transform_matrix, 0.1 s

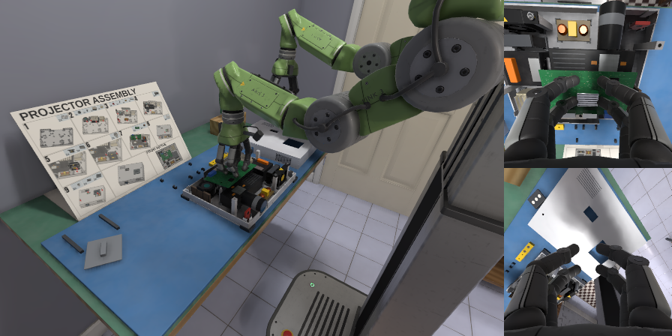R 469 -260 214, 0 0 -100, -66 -76 0, 23, tips 18 -20 147, 18 20 146, -18 20 146, -18 -19 146. L 425 101 97, -7 0 -100, -1 100 0, 25, tips 18 20 146, 18 -20 147, -18 -23 147, -18 22 147. Base. Camera 55 627 506, 43 -73 -53, -84 -54 6
right matrix: 0.755 -0.655 0.001 0.469 -0.655 -0.755 0.003 -0.260 -0.001 -0.002 -1.000 0.214; gripper: 0.023; thumb: 0.018 -0.020 0.147; index: 0.018 0.020 0.146; middle: -0.018 0.020 0.146; ring: -0.018 -0.019 0.146
left matrix: -0.997 -0.009 -0.074 0.425 -0.009 1.000 0.000 0.101 0.074 0.001 -0.997 0.097; gripper: 0.025; thumb: 0.018 0.020 0.146; index: 0.018 -0.020 0.147; middle: -0.018 -0.023 0.147; ring: -0.018 0.022 0.147
base: 0.000 0.000 0.000

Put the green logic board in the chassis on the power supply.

right matrix: 0.755 -0.655 0.001 0.469 -0.655 -0.755 0.002 -0.260 -0.001 -0.002 -1.000 0.214; thumb: 0.018 -0.019 0.147; middle: -0.018 0.019 0.146
left matrix: -1.000 -0.014 -0.010 0.425 -0.014 1.000 0.000 0.101 0.010 0.000 -1.000 0.090; gripper: 0.024; middle: -0.018 -0.009 0.142; ring: -0.018 0.008 0.142
